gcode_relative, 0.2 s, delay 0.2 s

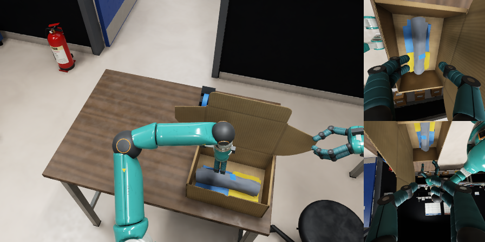R 506 -246 405, 0 81 -58, -100 0 1, 26, tips 0 -22 146, 12 21 146, -12 21 147. L 478 30 222, 19 -8 -98, 98 -1 19, 59, tips 0 38 145, 12 -38 147, -12 -39 147. Base. Camera -82 41 1184, 58 15 -80, 27 -96 1

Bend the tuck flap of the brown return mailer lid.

T1 G91 G1 X8.1 Y4.0 Z2.6 A1.4 B0.1 C0.1 S28.5
T1 M100 (index) 0.0 1.0 0.1
T1 M100 (middle) 0.0 1.2 -0.4
T2 G91 G1 X2.3 Y32.2 Z10.2 A-3.7 B2.4 C-0.5 S51.8
T2 M100 (thumb) 0.0 -1.5 0.0
T2 M100 (index) 0.0 1.6 0.1
T2 M100 (middle) 0.0 1.6 -0.4
